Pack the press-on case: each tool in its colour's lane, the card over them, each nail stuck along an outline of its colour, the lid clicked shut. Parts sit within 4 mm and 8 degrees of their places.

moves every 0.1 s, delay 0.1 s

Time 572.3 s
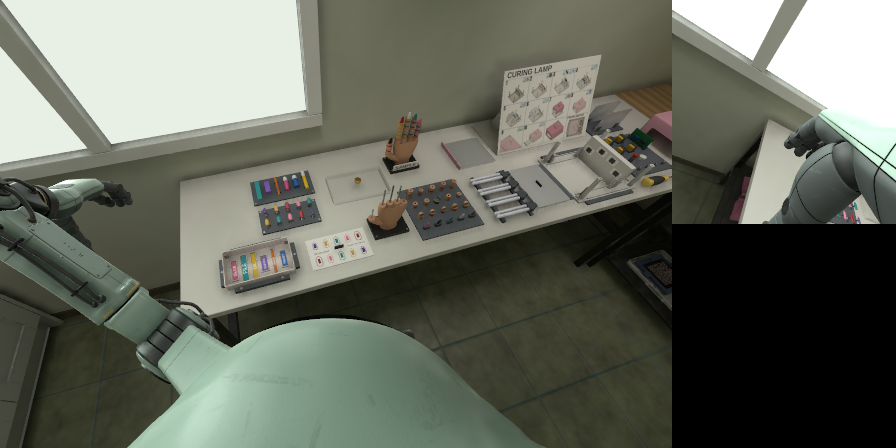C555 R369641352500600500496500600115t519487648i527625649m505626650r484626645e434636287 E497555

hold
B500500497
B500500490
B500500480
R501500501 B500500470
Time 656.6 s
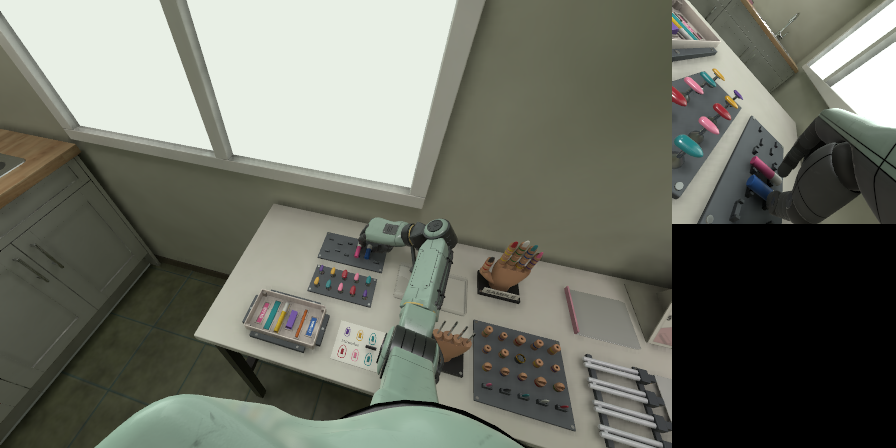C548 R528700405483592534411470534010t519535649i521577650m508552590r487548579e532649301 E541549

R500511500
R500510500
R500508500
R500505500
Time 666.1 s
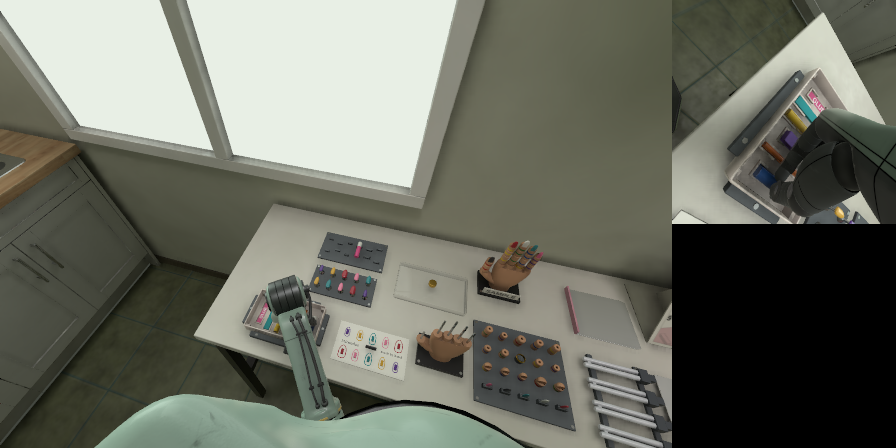C548 R481705344556582514420549534000t520547649i522568650m508552590r487548579e504669254 E541549

Rt500501499i500497499m500500497r500501498
Rt500501499i500496499r500501497
Rt500498500i500500499r500500498
Rt499492501i499506501m500500501r500500501
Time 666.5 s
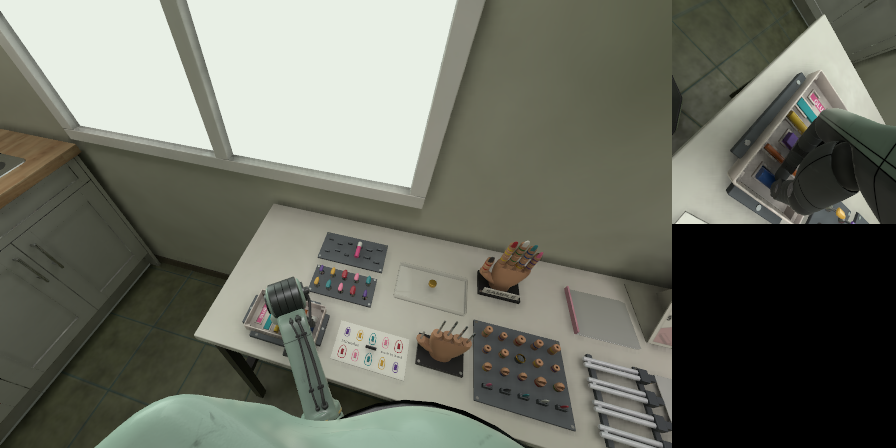C548 R481705343556582514420549534000t520549648i522567649m508552588r487549578e504669253 E541549

Rt500488501i499510501m500500502r500500503
Rt500489500
Rm500500501r500500501
Rm500500501
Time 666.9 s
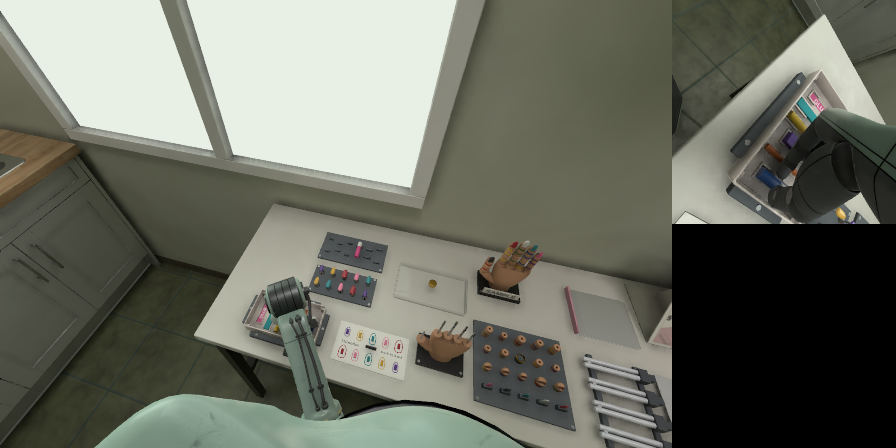C548 R481705343556582514420549534006t520539649i521575650m508552589r487549580e504669253 E541549

hold
hold
Rt499498501
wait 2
R499494500501500501500
R499487502501500502500t499497501i499501500
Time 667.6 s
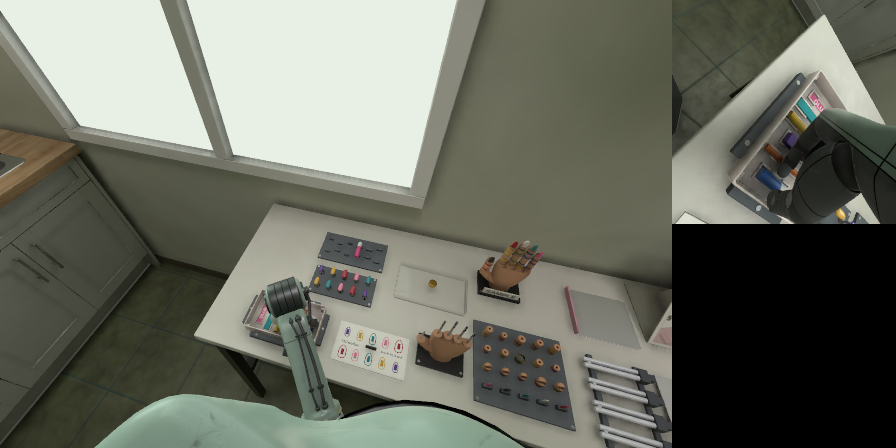C548 R481705343556582514420549534008t519537649i521576650m508552590r487549580e504669253 E541549

R505482510501500505500t500499500
R513481520501500508500t501501500i500499500
R521486532502500509500i500499500
R527493542502500510500
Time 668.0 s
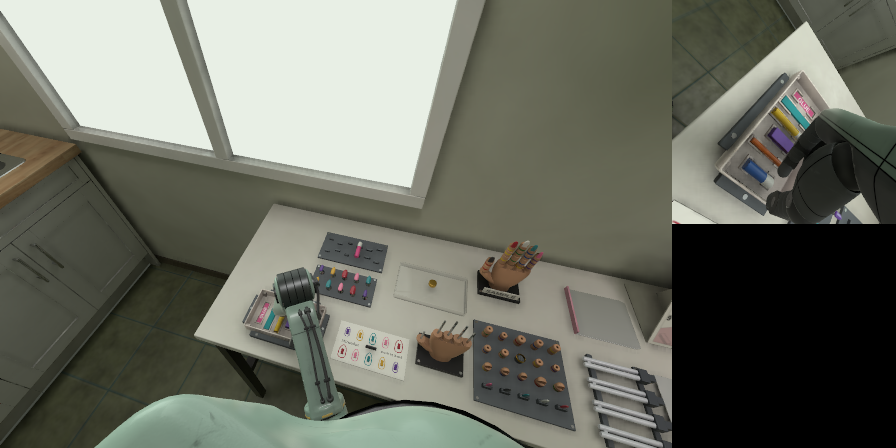C548 R483698348549586516416542535010t519535649i521576650m508552590r487549580e504669257 E541549

R529497546502500510500t500501500
R529499546503499510500
R529499545503499510500
R529499545503500509500
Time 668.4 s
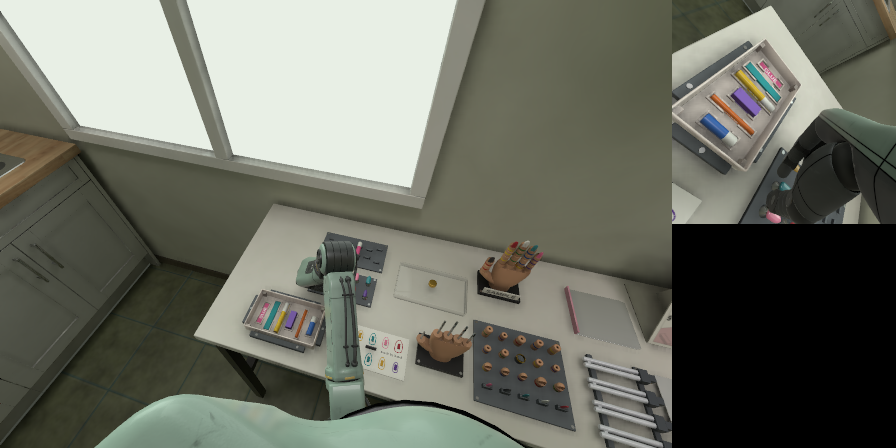C548 R494697367535592519411527536008t520536649i521576650m508552590r487549580e506666270 E541549

R530499546503500509500
R529500546503500510500
R529500545503500510500
R528500544503499510500
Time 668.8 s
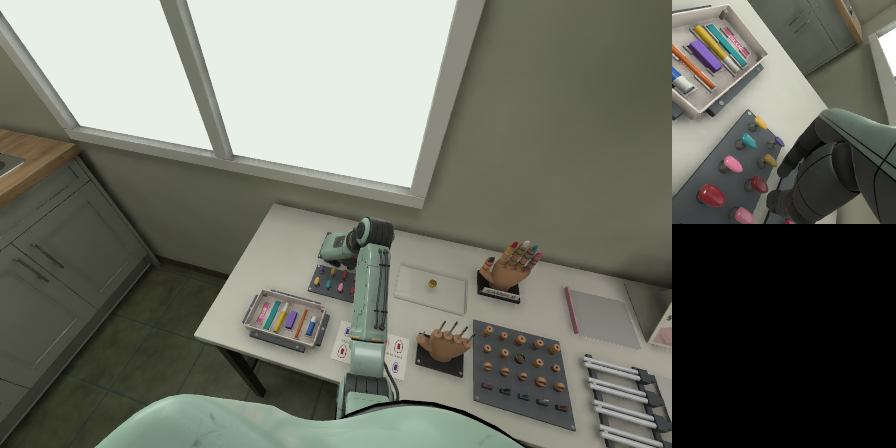C548 R507697388521595522408512536008t520537649i521576650m508552590r487549580e513660287 E541549

R525501539503499509500
R521502531502500509500
R512505520502500506500
R505507510
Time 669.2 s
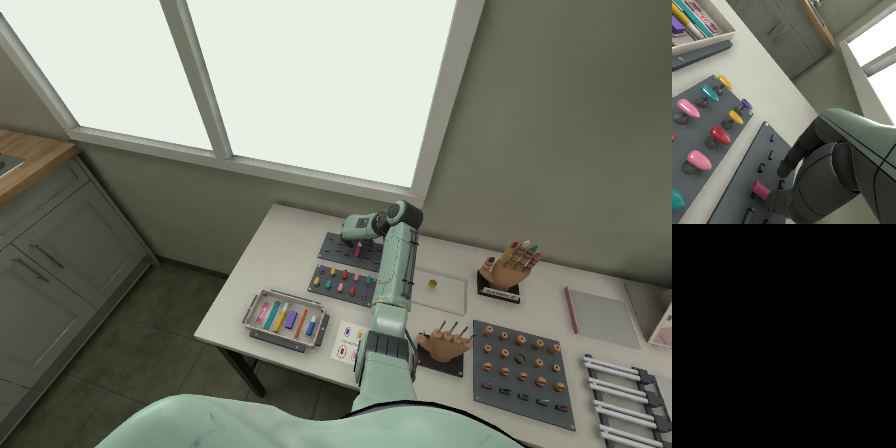C548 R518697405506597525407497536008t520537649i521576650m508552590r487549580e523651302 E541549

R501505502501500500500
R500501500
hold
hold
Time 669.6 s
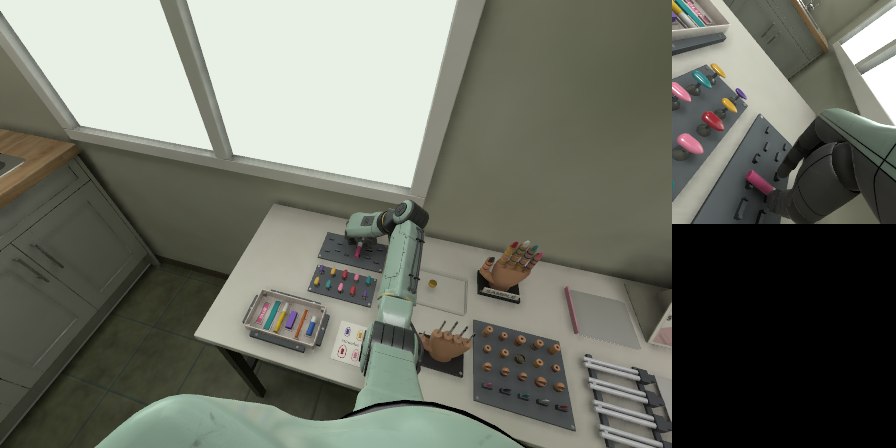C548 R520699408504596526407495536008t520537649i521576650m508552590r487549580e524649304 E541549

hold
R499500500
hold
R499500500
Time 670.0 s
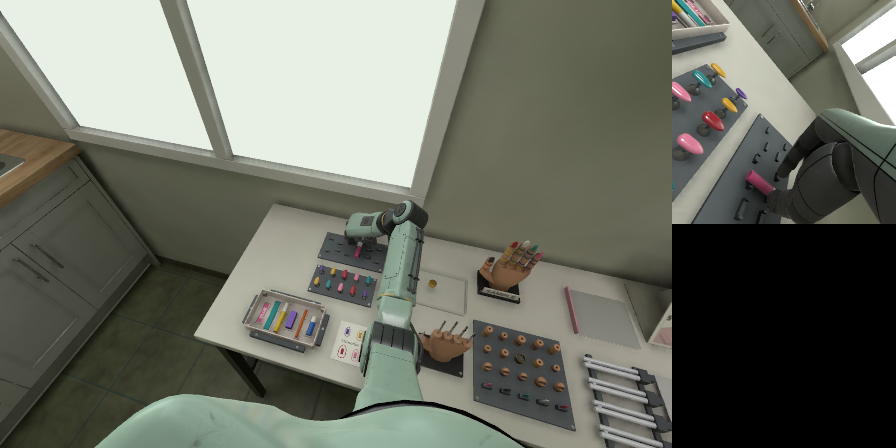C548 R519699408504596526407495536008t520537649i521576650m508552590r487549580e524649304 E541549

hold
hold
hold
R500506500
R500512501
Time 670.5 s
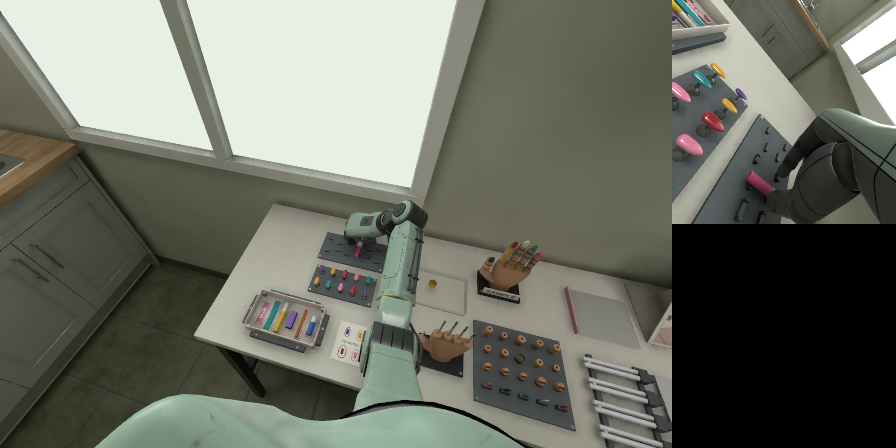C548 R519700408504596526407495536008t520537649i521576650m508552590r487549580e524649304 E541549

R500513501
R500509500500499500500
R500506500
R500503500500500500500
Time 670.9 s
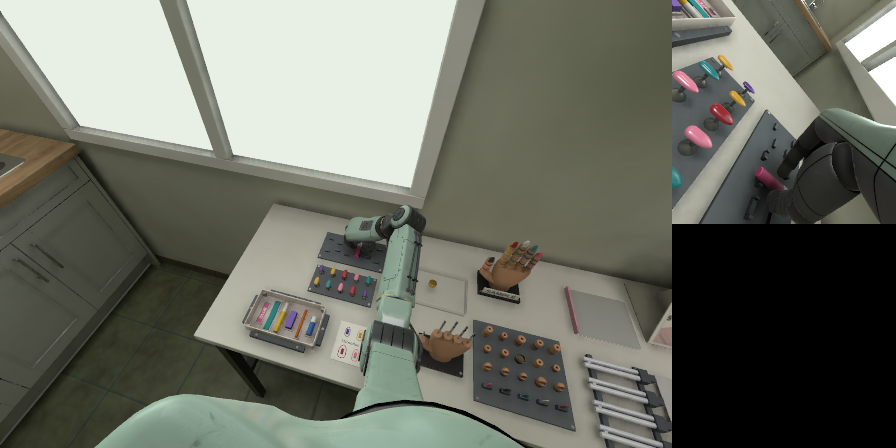C548 R519705408504596526406495535008t520537649i521576650m508552590r487549580e524649304 E541549

R500502500
Rt500503500i500498500
Rt500506500i501495500
Rt500506500i501494500
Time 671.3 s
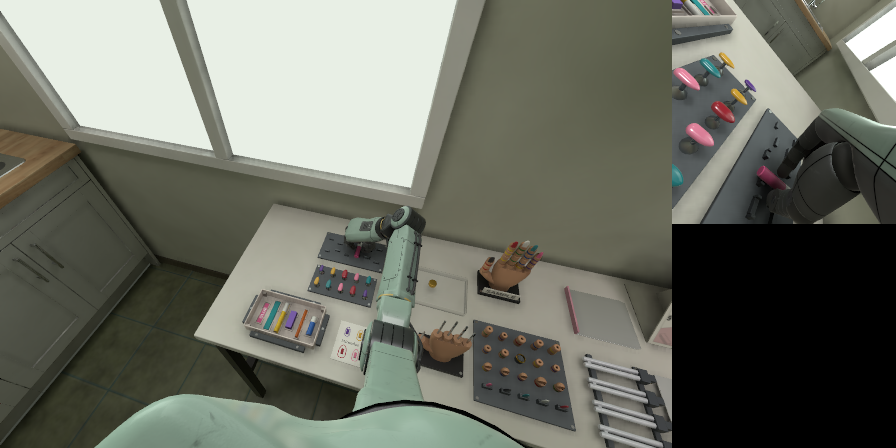C548 R519705408504597526406495535007t520538649i521575650m508552590r487549580e524649304 E541549

Rt500506500i501494500
Ri500499500
Rt500505498i500496498m500500499
Rt500508497i501492497m500500496r500500496
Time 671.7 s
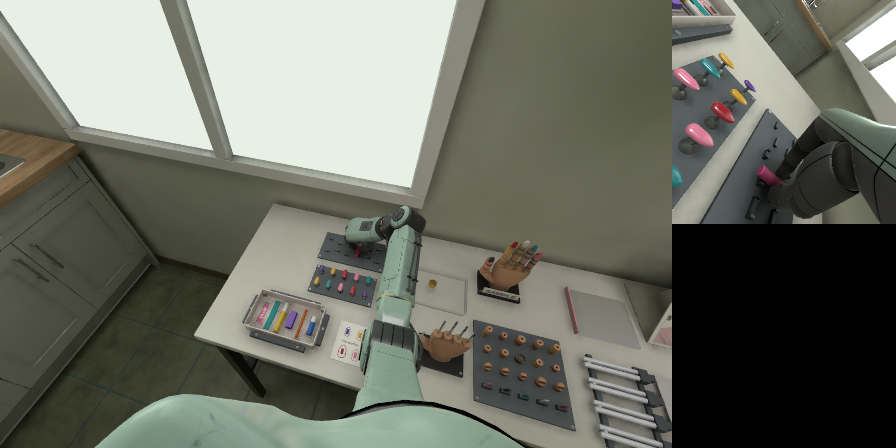C548 R519705408504596526406495535001t520542650i521571651m508552590r487549580e524649304 E541549

hold
Ri502491498m500500496
Ri501492498m500500496r500500497
Rm500500496r500500497
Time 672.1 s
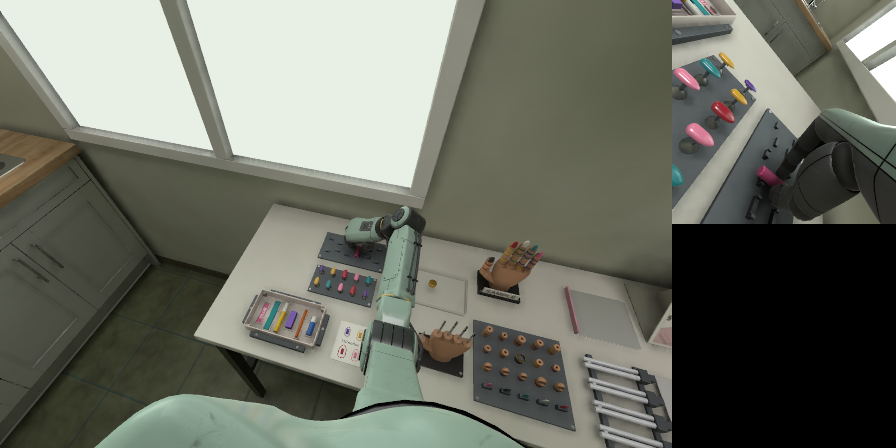C548 R519705408504597526406495535000t519543649i522570650m508553585r487549576e524649304 E541549

Rt501508498m500500496r500500497
Rm500500496r500501497
hold
R500496500m500500496r500501497
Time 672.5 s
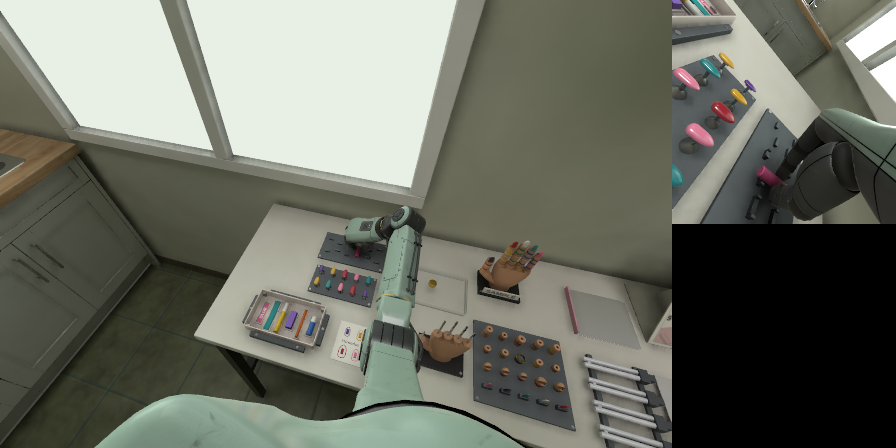C548 R519705408504597526406495535000t519543649i521570650m508553580r487549572e524649304 E541549

R499491499
R496483496m500501497r500501497
R490478492
R478481483498500503500
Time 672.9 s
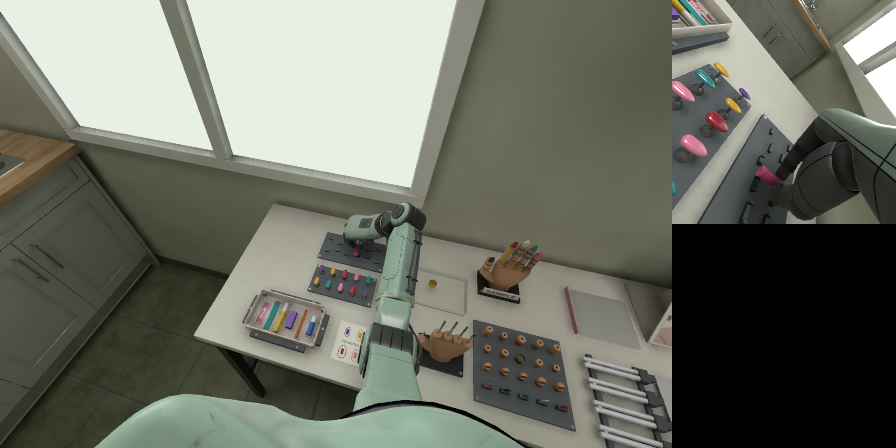C548 R518700407504596526406495535000t519543649i521570650m508553577r487550569e523650303 E541549

R466489474497500505500
R460495471497501506500
R460498470497501506500
R460500470497500506500
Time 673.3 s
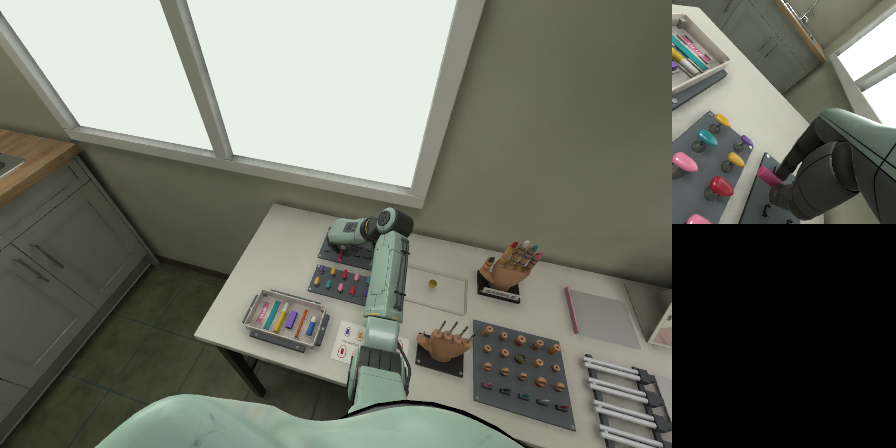C548 R503695396498597523407489536000t519543649i521570650m508554576r487551568e518656295 E541549

R460501470496500506500
R460501470496500506500
R461500470497500506500
R461500470497500507500
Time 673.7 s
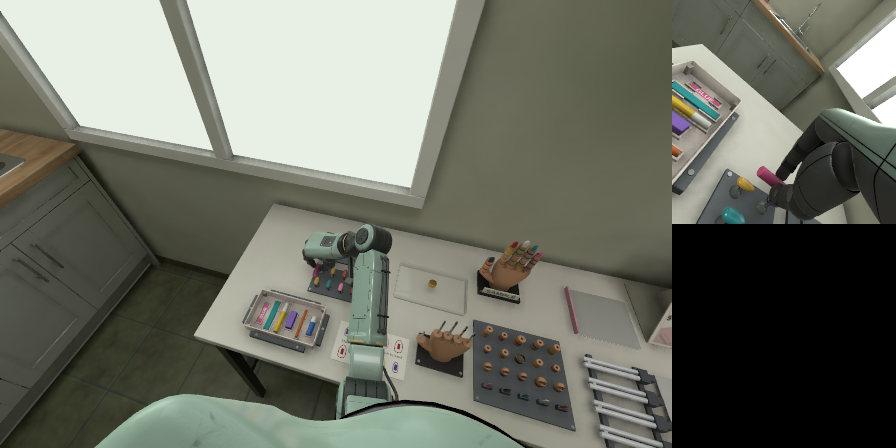C548 R484695382490598518409484537000t519543649i521570650m508554576r487551568e512662283 E541549

R461501470497500507500
R460501470497500506500
R460500470497500506500
R461501470497500506500
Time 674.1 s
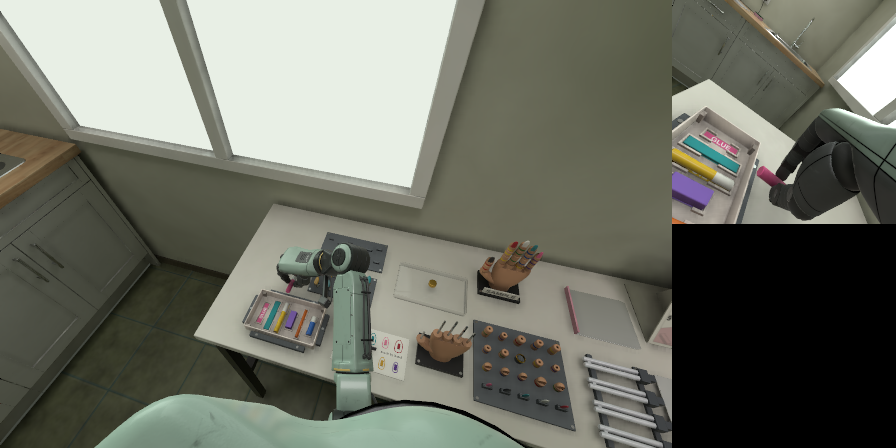C548 R466695369481597514411477539000t519543649i521570650m508554576r487551568e507666271 E541549

R462502471497501506500t502507498r500501499
R467506475497501506500
R475510480497500506500
R486512489
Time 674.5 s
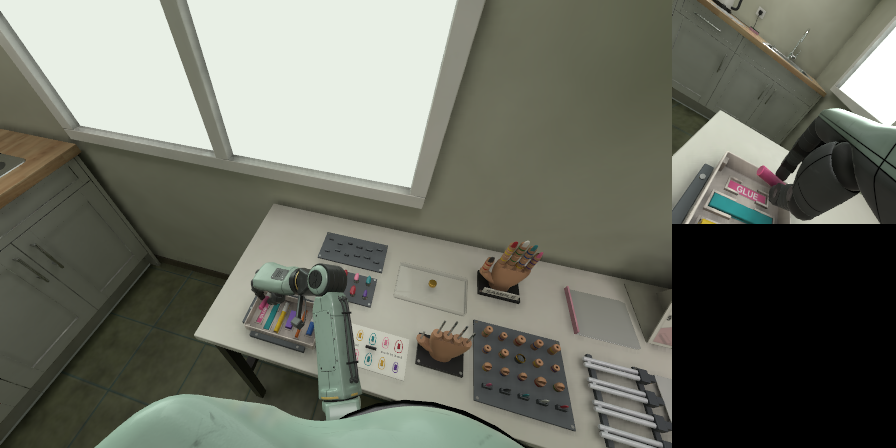C548 R450697357473596510413472541000t520543649i521570650m508554576r486552567e505668261 E541549

R496511497
R500507500500500501500
hold
hold
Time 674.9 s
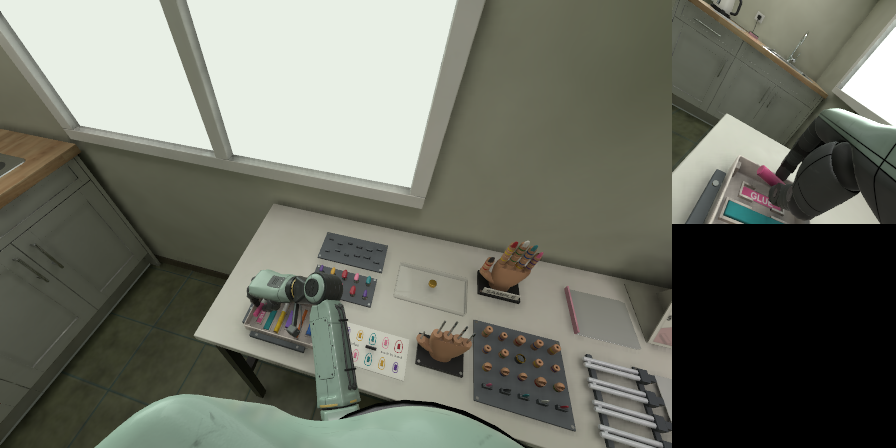C548 R447701355471595509414470541000t520543649i521570650m508554576r486552567e505669258 E541549

hold
hold
R501504500500499500500
R501508500499498501500
R500509500
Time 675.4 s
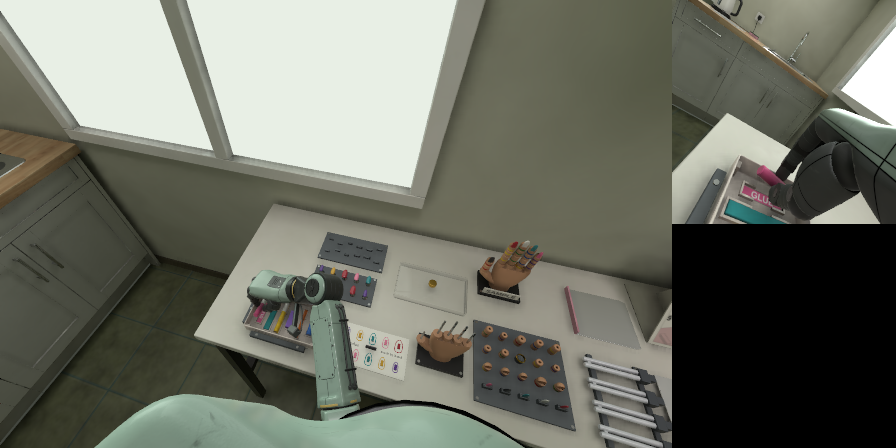C548 R448702355471595509414470540000t520543649i521570650m508554576r486552567e505669258 E541549

R500508500
R500506500
R501504501
R501502502
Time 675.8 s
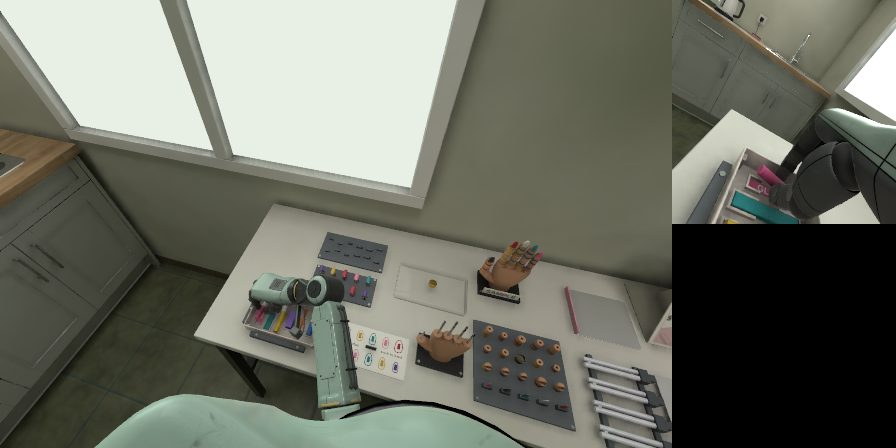C548 R448705355470595508413469540000t520543649i521570650m508554576r486552567e505669258 E541549

R501500503t501505498i501494498
Rt500502499i500498499
Rt500499500i500501500
hold
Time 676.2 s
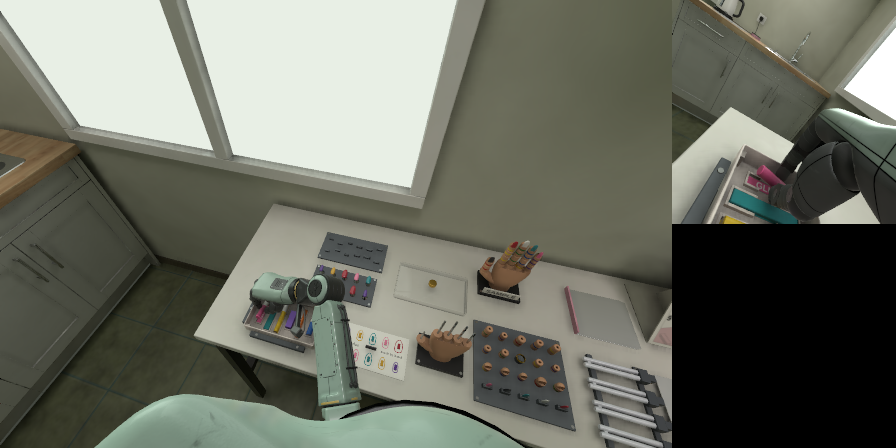C548 R448706355470595508413469540000t520543649i521570650m508554576r486552567e505669259 E541549

Rt500499500i500501500
Rt500499500i500501500
Rt500497500i499503500
Rt500495500i499504500m500498504r500498505
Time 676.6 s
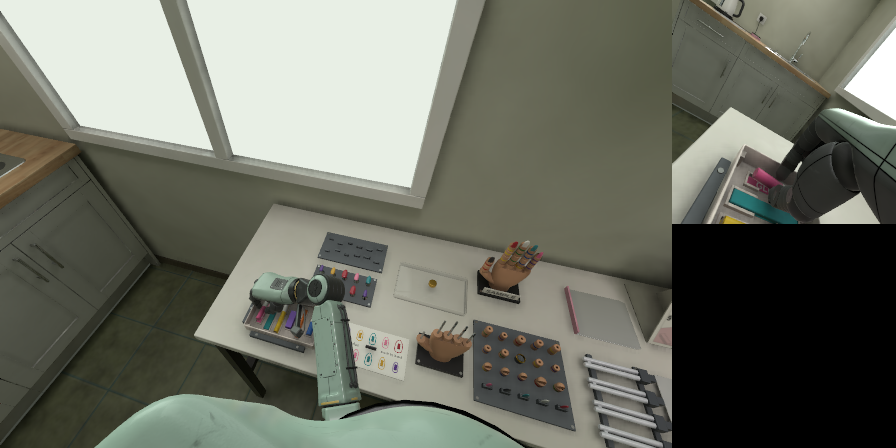C548 R448706355470595508413469540002t520541649i521572650m508554576r486552567e505669259 E541549

Rm500497505r500498506
Rm500499509r500499508
Ri500502500m500501506r500499507
Rm500500504r500499506
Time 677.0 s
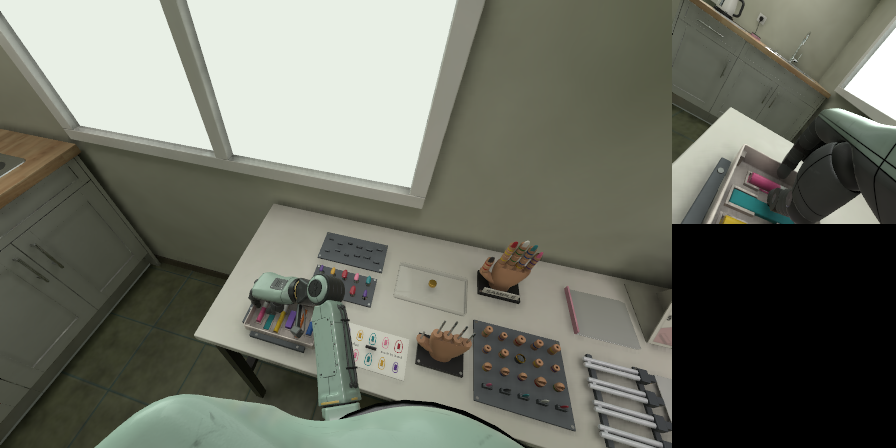C548 R448706355470595508413469540005t520538648i521574650m508551581r487550573e505669259 E541549

Ri500502500m500500503
Rt499497500r500499502
Rt499497501m499500503
Ri499502501r500500501
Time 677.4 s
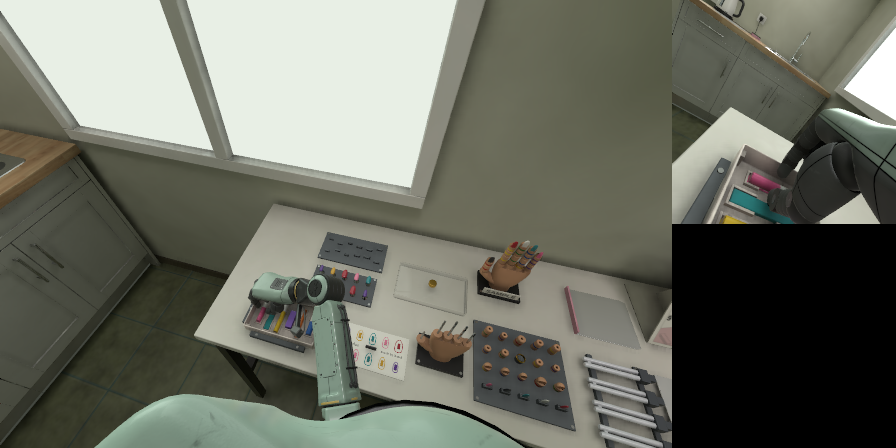C548 R448706355470595508413469540006t520538648i521575650m508552587r487549579e505669259 E541549

Rm500501502
R501495500t499497501i499503501
R504488499t499495500i499504500m500501501
R510482497502499497500t500494500i499506500
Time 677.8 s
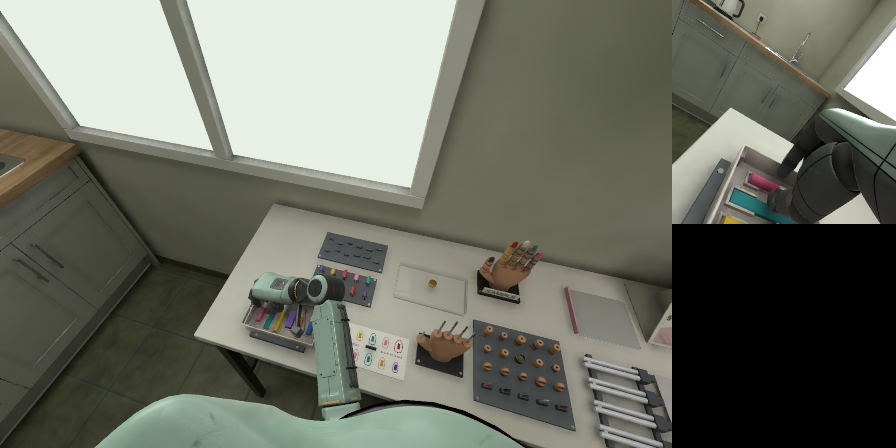C548 R448705355470595508413469540008t519537649i521576651m508552589r487548580e505669259 E541549

R517481493503499495500t500493499i499507499
R529485488503499494500t501494500
R540493484502499494500
R545498483502499494500
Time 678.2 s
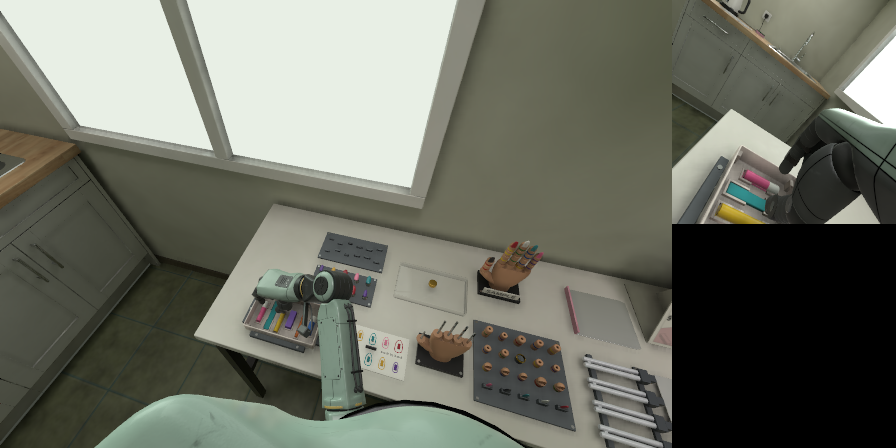C548 R457697353476596511411473538019t519530649i520583650m508553590r487549580e507669256 E541549

R546500483503499494500
R545500483503499494500
R545501482502499493500
R546501482502499493500
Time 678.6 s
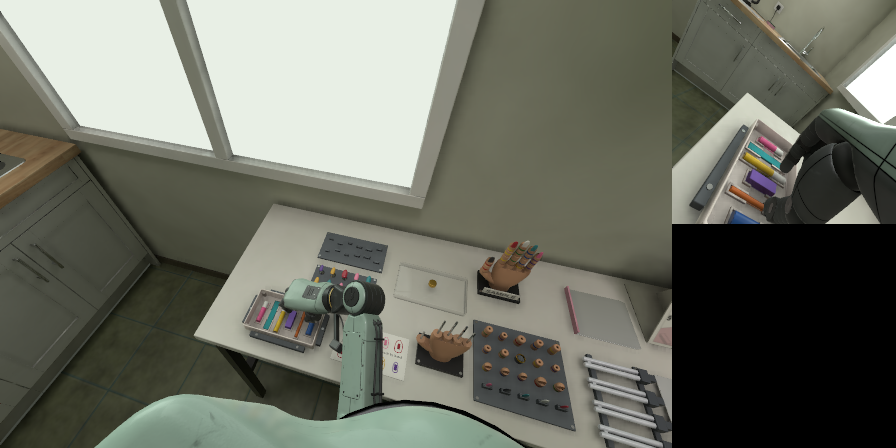C548 R477697345484597516409479536021t520528649i520584650m508553590r487549580e508670247 E541549

R546500483503499493500
R545501483503499493500
R545501483502499493500
R545501483502499493500
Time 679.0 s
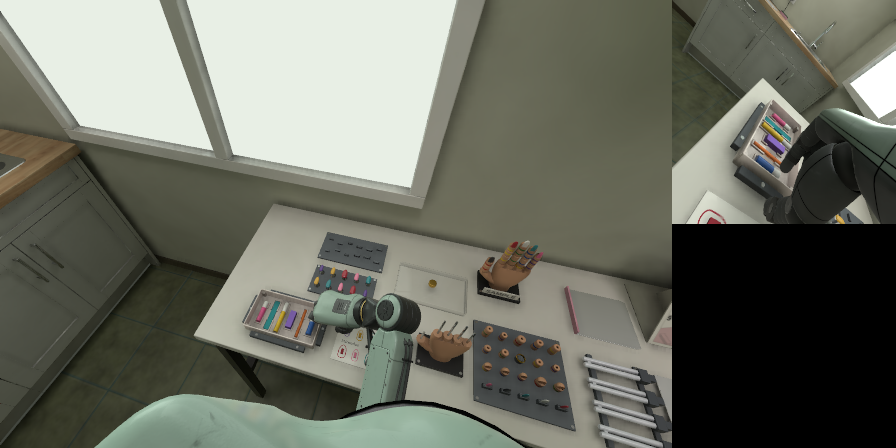C548 R498697337493598521407486534021t520528649i520584650m508553590r487549580e506670242 E541549

R545501483502499493500
R540502485502499494500
R532503488502499494500
R520506492
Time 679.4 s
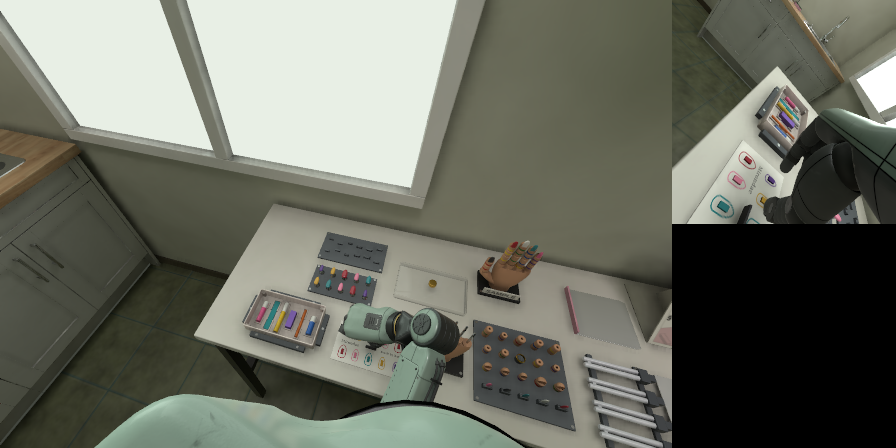C548 R517697330501597525406492532021t520528649i520584650m508553590r487549580e505670241 E541549

R510507497500500498500
R504505499
hold
R500500500
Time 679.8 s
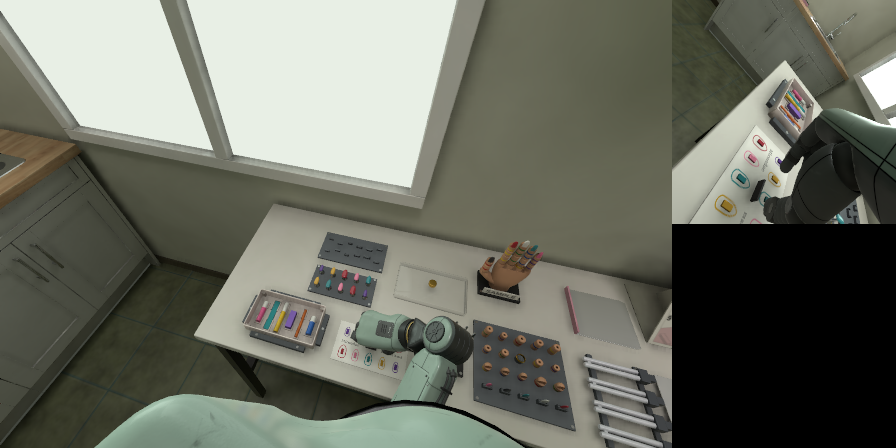C548 R523699328504596526405495531021t520528649i520584650m508553590r487549580e505670241 E541549

hold
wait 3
R501500501
hold
hold
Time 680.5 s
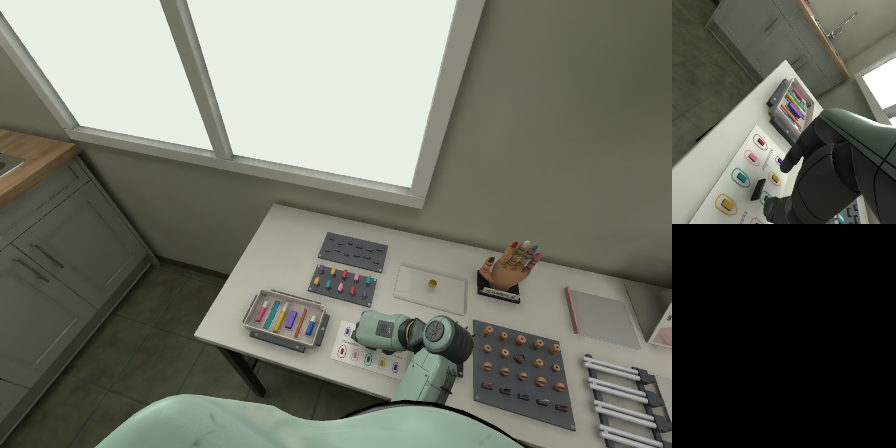C548 R523699328504596526405496531021t520528649i520584650m508553590r487549580e505670241 E541549

hold
R500505499
R500511499
R500513499
R500513499
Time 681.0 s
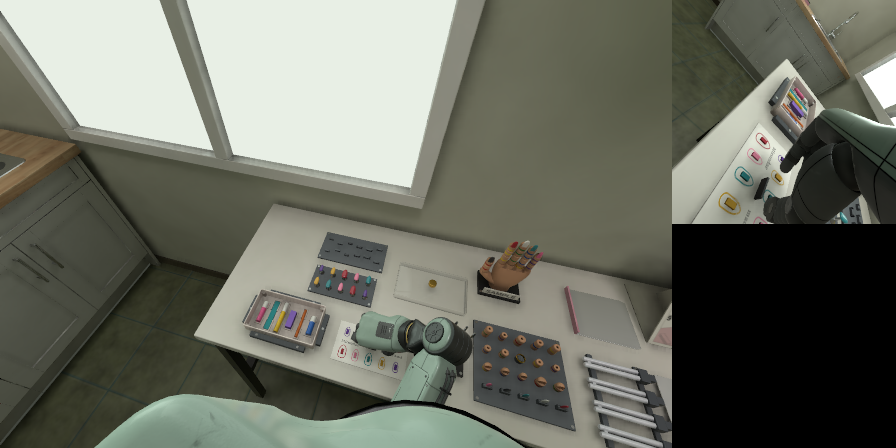C548 R523702328504597526405496531021t520528649i520584650m508553590r487549580e504670240 E541549

R500511499
R500509499
R500506500
R499504500
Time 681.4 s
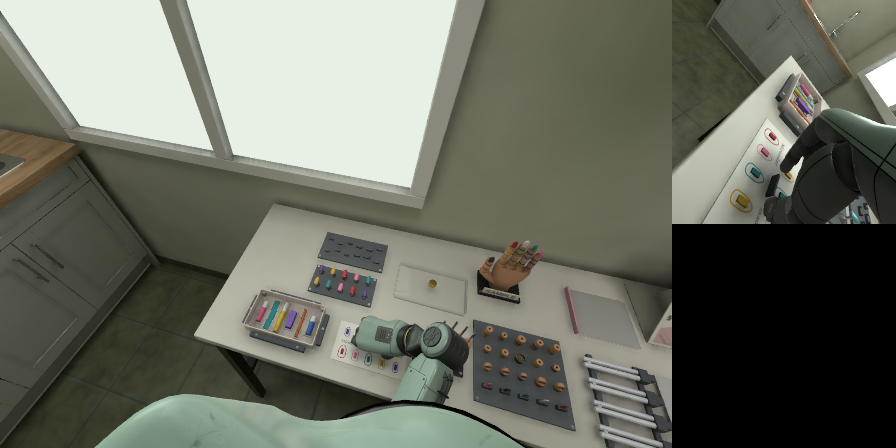C548 R523707328504597526405496531021t520528649i520584650m508553590r487549580e503669239 E541549

hold
R500500500
hold
Rt500505500i500498501
R500501500t500507500i500496501
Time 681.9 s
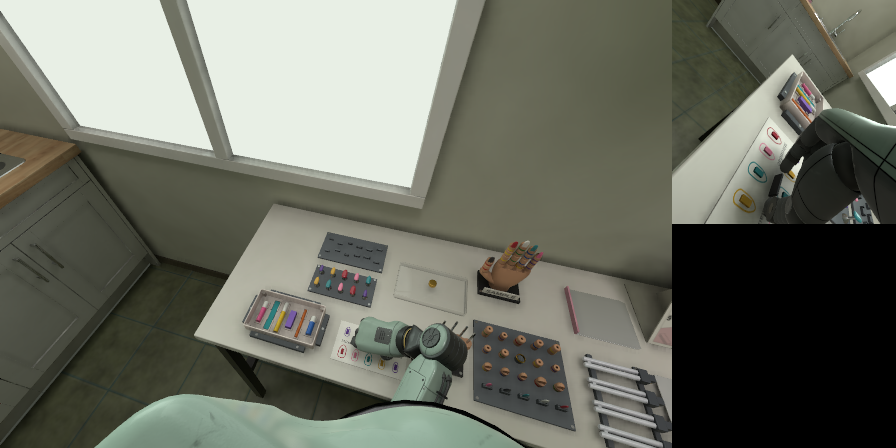C548 R523708328504596526405496531021t519528649i520584650m508553590r487549580e503669239 E541549

Ri501495500
Rt500506500i501493500
Rt500505500i500497500
Rt501505500
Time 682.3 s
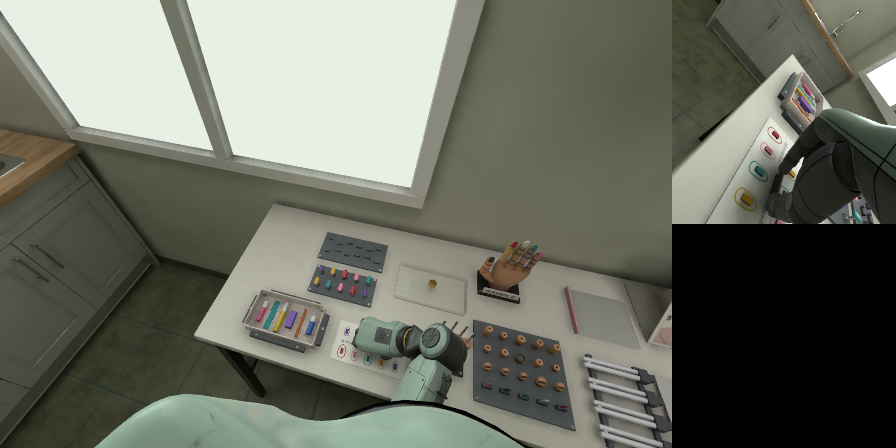C548 R523708328504596526405496531014t519534649i520581651m508553589r487549580e503669239 E541549

Rt501504498i501493498r500500499
Rt502509497i502488497m500500496r500500497
Rt502513496i503484496r500500496
Ri502486496
